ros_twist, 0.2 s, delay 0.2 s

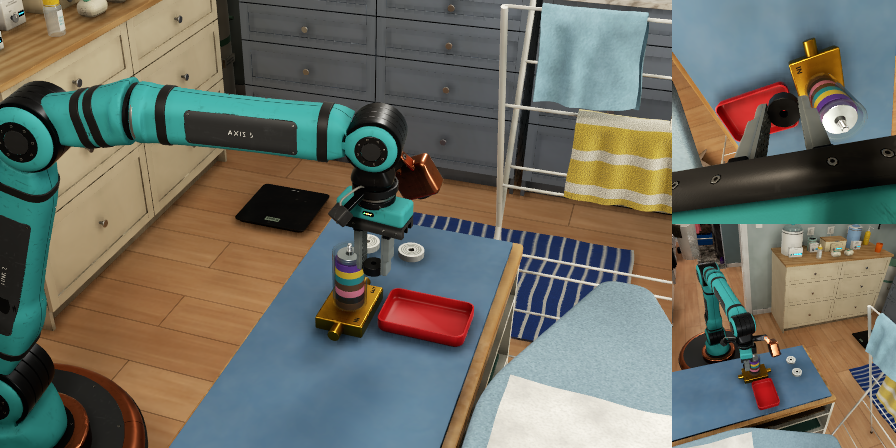R 779 -127 160, 0 1 -100, -91 42 1, 31. Camera 759 -1250 937, -3 85 -53, 100 3 -1

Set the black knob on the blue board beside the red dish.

twist: {linear: {x: 0.047, y: -0.074, z: -0.185}, angular: {x: -0.02, y: 0.00, z: -0.58}}
gripper: {position: 0.022}
